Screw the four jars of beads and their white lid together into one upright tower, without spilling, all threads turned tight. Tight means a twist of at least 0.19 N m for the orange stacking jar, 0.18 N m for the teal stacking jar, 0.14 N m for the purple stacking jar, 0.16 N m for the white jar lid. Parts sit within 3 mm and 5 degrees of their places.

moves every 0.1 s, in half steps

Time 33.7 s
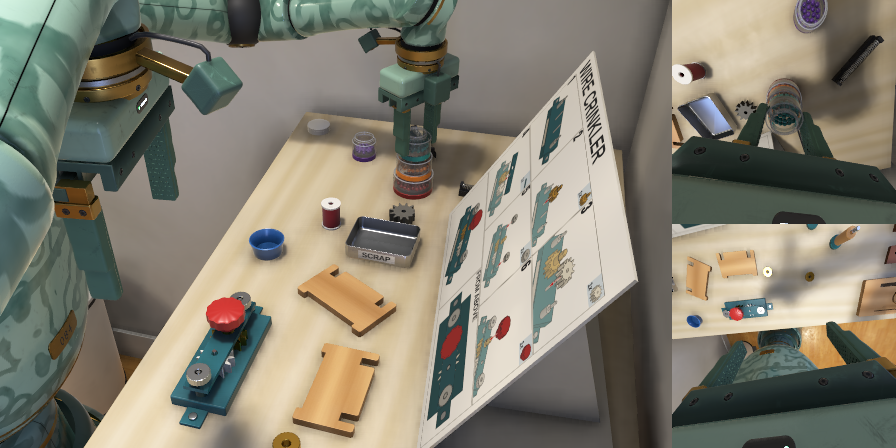C537 R457583358500600499484500401110e452546289 L524635480501600500578500562045e460597510

hold
hold
hold
L499510502499500502513
hold
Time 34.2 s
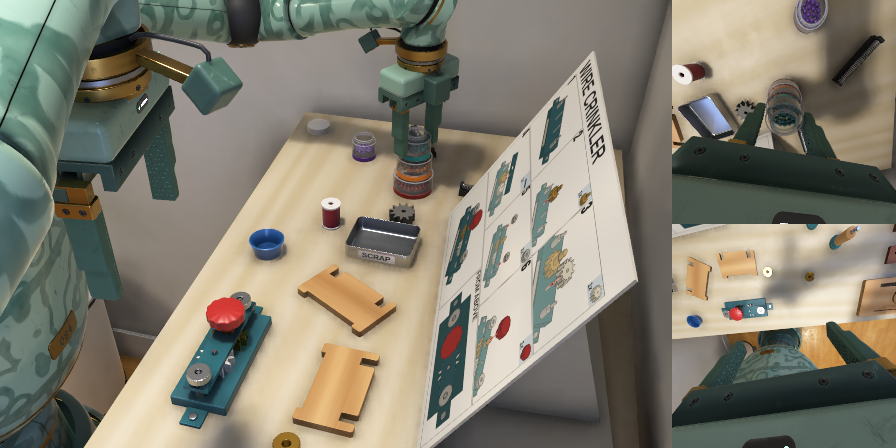C537 R458583358500600499484499401110e452546289 L524636480500600499578500562058e460597510

hold
L500498500
L500496500503480500500
L500496500503436500500
L500498500500400500500
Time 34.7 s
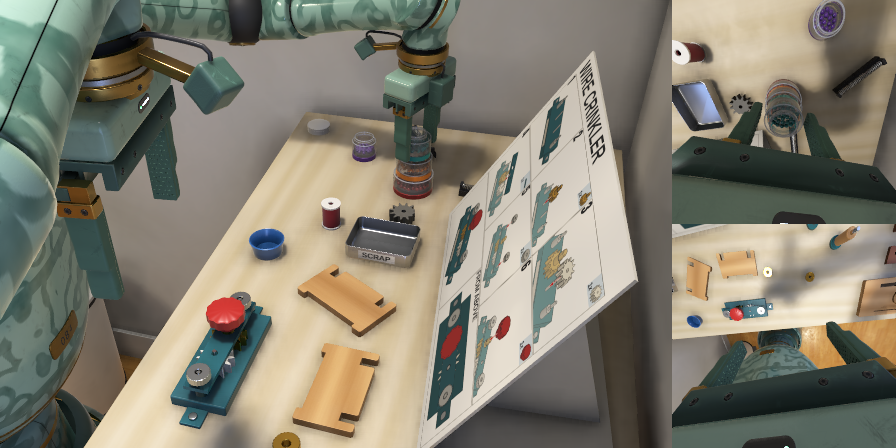C537 R458583358500600499484499401110e452546289 L525636480500600500557500582058e461596510

L497496500498386499500
L497496500500384500500
L500496500501384498500
L500498500501384498500
L498498499500384500500
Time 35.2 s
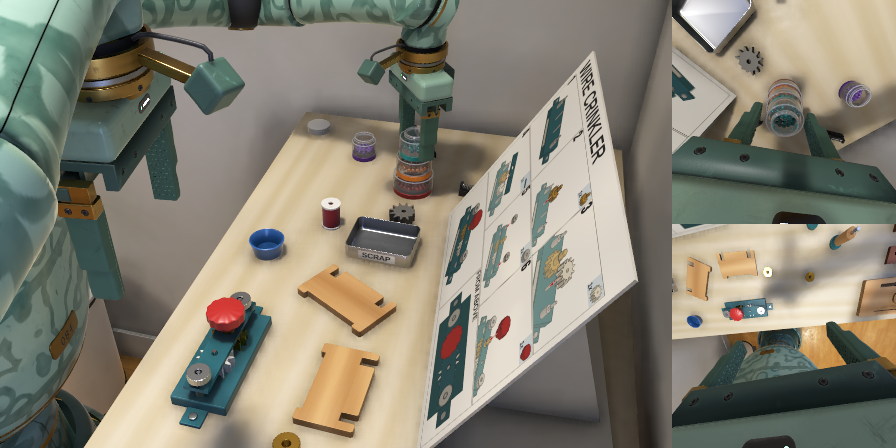C537 R458583358500600499484499401110e452546289 L525635480500600500458500591058e460591512

L499496502500384500500
L499496502500384500500
L500496500500382500500
L498498499500384500500
L498498499500384500500
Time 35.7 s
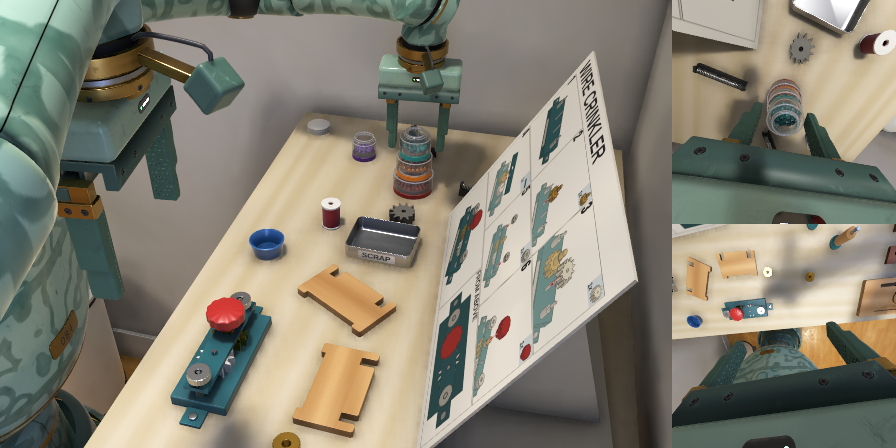C537 R458583358500600499484499401110e452546289 L525635480500600500400500508058e461587514

L498500499500384500500
L499498502500384500500
L499500502502382501500
L500498500502382501500
L498500499501382498500
